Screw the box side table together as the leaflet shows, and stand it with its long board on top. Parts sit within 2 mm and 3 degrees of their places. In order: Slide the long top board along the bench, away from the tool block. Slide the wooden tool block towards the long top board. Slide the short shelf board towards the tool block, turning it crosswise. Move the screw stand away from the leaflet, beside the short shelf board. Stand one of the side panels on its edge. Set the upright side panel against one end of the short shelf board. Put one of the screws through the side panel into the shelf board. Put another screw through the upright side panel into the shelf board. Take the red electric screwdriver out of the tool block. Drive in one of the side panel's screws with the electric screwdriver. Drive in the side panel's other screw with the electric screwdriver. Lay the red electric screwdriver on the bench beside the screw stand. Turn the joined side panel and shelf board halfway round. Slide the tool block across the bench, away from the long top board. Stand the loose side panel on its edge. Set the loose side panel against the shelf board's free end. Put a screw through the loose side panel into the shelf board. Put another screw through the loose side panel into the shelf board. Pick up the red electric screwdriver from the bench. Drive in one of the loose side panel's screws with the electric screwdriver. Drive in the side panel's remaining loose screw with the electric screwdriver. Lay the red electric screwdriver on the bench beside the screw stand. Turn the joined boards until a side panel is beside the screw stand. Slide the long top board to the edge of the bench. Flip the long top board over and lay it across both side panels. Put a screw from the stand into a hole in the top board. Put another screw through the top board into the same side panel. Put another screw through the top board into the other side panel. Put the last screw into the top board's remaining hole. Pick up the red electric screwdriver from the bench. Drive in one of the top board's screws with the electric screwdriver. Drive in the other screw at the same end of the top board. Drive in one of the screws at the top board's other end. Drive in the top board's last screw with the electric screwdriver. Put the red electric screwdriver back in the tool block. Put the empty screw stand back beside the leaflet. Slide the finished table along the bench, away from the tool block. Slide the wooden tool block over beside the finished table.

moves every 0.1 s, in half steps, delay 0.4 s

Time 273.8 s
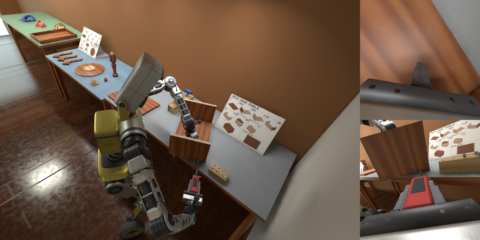C540 R546753405522498598598498478042e499697325 L549751487529595515545500411000e498660528

R509500517
R509500519
R507500519
R507500519
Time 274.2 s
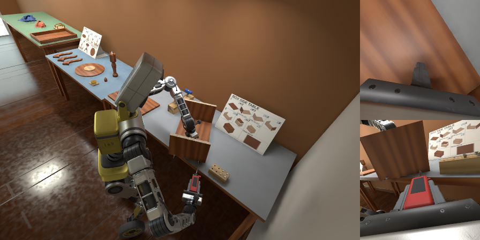C540 R546753405523499597597498477042e499696325 L549751487529595515545500411000e498660528

R507500519
R507500519
R507500519
R507500519
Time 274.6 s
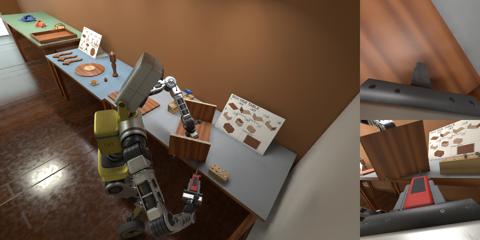C540 R546753406523499597597497477042e499696325 L549751487529595515545500411000e498660528

R507500519
R506500521
hold
R506500521
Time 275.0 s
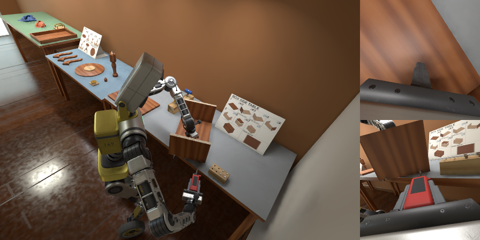C540 R546753406523499597597497477042e499697325 L549751487529595515545500411000e498660528

hold
R508500521
hold
R506500521
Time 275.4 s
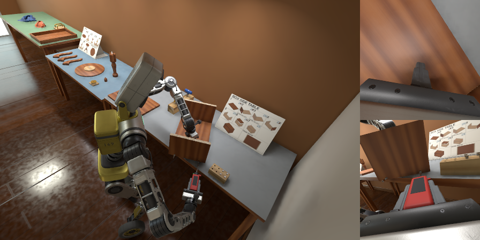C540 R546753407523499597597497477042e500697325 L549751487529595515545500411000e498660528

hold
R507500519
R507500519
hold
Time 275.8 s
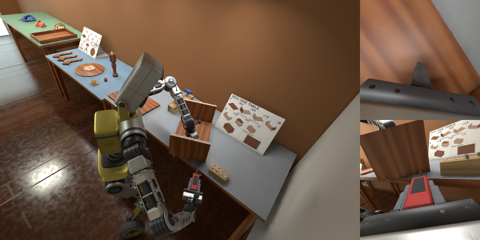C540 R546753407523499597597496477042e500697325 L549751487529595515545500411000e498660528

hold
hold
hold
R507500517
